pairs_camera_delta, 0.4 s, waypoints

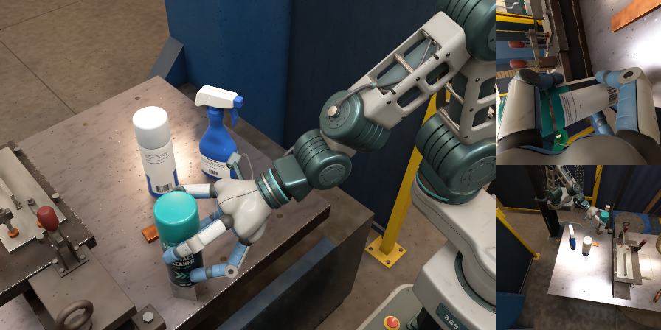R -106 129 751, -83 53 16, 54 84 5, 80, tips 0 -47 156, 54 0 157, 0 52 157, -46 0 156. Camera 757, -1 -69 -72

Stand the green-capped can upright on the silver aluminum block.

position x=+0 y=+0 z=+0 rotation rx=-0.1 ry=+0.0 rz=+0.0 grip=+3 thumb thumb_x=+0 thumb_y=-2 thumb_z=+0 index index_x=+2 index_y=+0 index_z=+0 middle middle_x=+0 middle_y=+2 middle_z=+0 ring ring_x=-2 ring_y=+0 ring_z=+0
